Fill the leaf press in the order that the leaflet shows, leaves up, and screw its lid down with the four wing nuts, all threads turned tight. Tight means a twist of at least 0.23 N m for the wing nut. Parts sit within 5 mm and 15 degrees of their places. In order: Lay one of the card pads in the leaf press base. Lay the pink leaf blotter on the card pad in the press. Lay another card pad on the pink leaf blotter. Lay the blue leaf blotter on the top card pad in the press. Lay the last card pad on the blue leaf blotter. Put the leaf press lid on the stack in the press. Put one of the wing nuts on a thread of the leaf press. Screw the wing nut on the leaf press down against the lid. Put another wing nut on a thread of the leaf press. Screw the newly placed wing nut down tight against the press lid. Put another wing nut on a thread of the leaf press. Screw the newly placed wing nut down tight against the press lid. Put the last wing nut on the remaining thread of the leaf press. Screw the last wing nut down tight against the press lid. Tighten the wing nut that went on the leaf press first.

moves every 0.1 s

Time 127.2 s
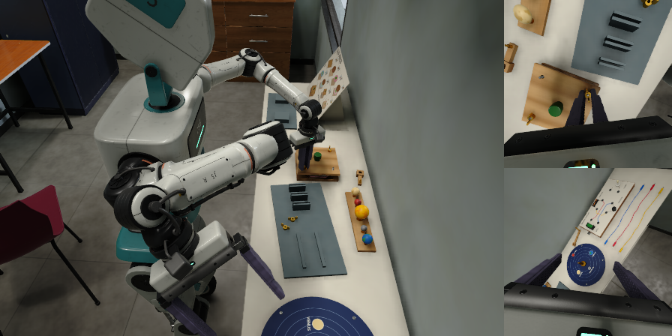C541 R499643324554582480418546465128e510605393 L553730515500600500406500466015e499640563

L499502501500556500500
L500502501500556500500e502497499
L500502501500556500500
L500502501501556500500
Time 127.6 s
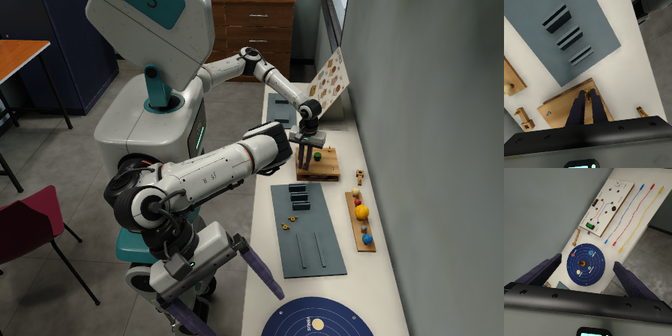C541 R499644324554582480418546465128e510605393 L553730515500600499412501548015e500640563

L500503501501556500500
L500503501500556500500
L500503501500556500500
L500503501500556500500e501498499
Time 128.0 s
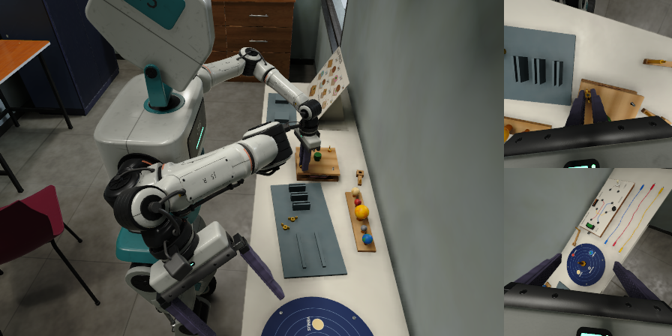C541 R499643324554582480418546465128e510605393 L553730515500600500478500598015e500640563

L500503501500555500500
L500503500500547500500
L500502500500536500500
L500502500500520500500
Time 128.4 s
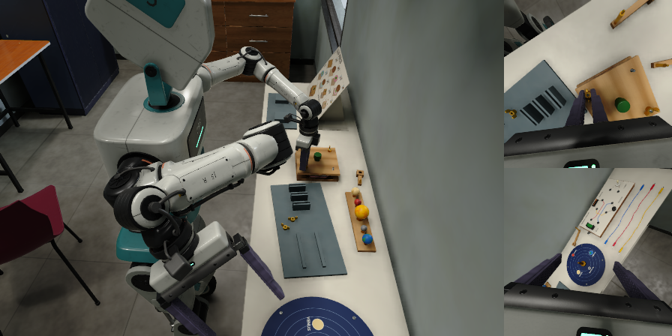C541 R499643324554582480418546465128e510605393 L553730516500600500541500591015e500639563

hold
hold
L500502500500500500528
hold
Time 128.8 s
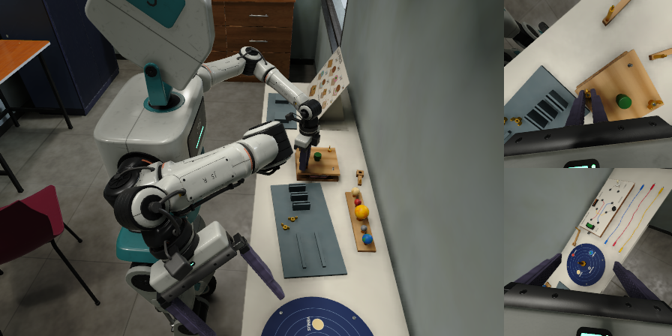C541 R499643324554582480418546465128e510605393 L553730516500600500552500585015e500639563

hold
hold
hold
hold
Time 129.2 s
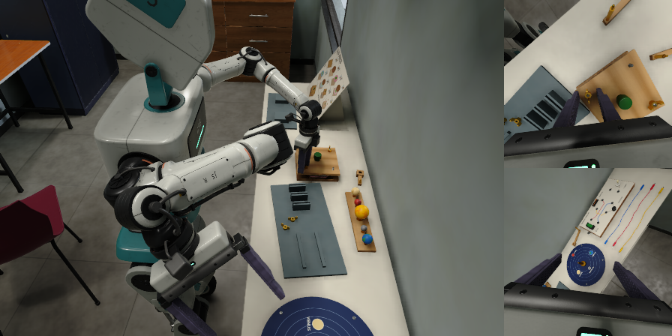C541 R500643324554582480418545465128e510605393 L553730516500600500552500586043e500639563

L501500500500497500500
L501500500500486500500
L500500500500473500500
L499499500501460500500e502498499
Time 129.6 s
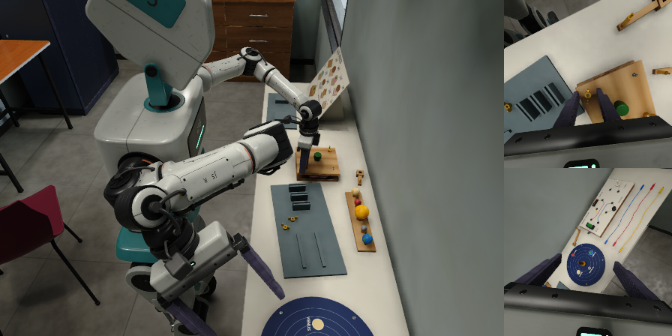C541 R499643324554582480418545465128e510605393 L553730516500600500525500597043e500640563

L500499500501450500500
L500498500500446500500
L500499500499446500500
L500500500500446500500
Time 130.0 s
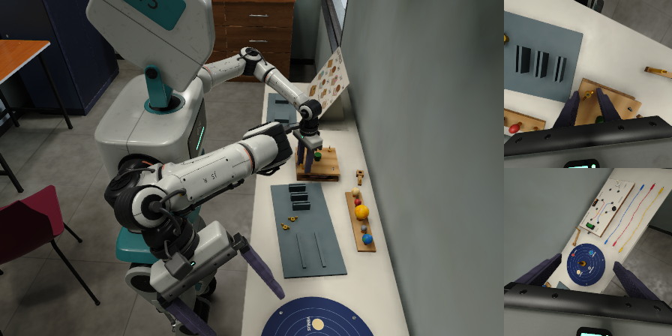C541 R499643324554582480418545465128e510605393 L553730516500600500456500590043e500640563

L500499500500446500500e500498500
L500499499500446500500
L500499500500446500500
L499500500500446500500
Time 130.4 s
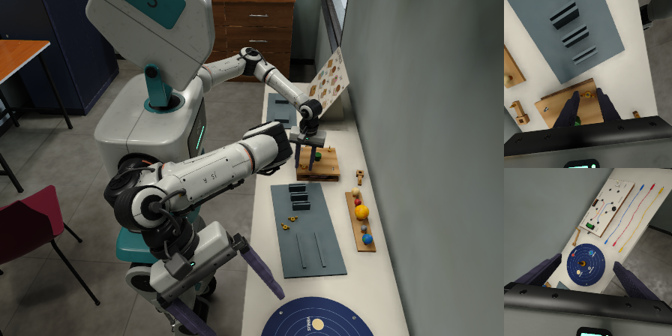C541 R499643324554582480418545465128e510605393 L553729516500600500402500518043e500640563

L500500500500446500500
L500500500500446500500
L500500500500446499500e500499500
L500500500500446500500
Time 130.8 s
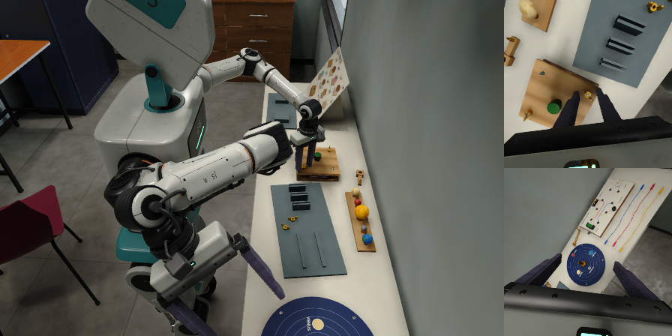C541 R500643324554582480418545465128e510605393 L553729515500600500420500440043e499640563

L500500500500446500500
L499501500500446500500
L500500500500446500500
L500499500500446500500
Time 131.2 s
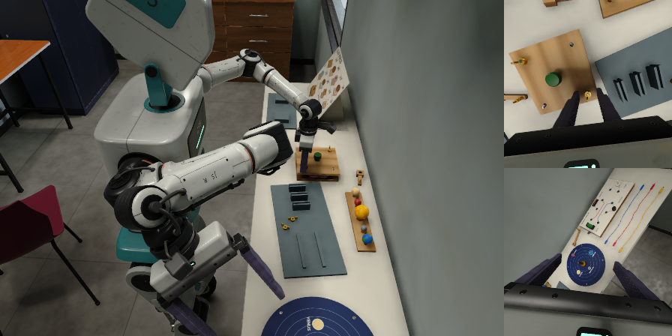C541 R499643324554582480418545465128e510605393 L553729515500600500489500401043e499641564

L500500500500445500500e500500500
L500501500500445500500
L501500500500446500500
L500500500501446500500
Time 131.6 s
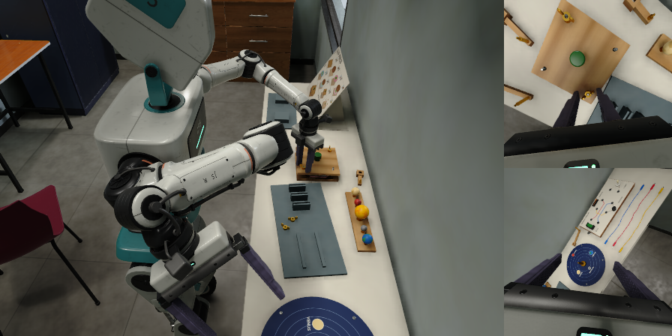C541 R499643324554582480418545465128e510605393 L553729515500600499558500419043e499642564

L500500500501446500500e500500500
L499500500500446500500
L500500500500448500500
L500500500500455500500
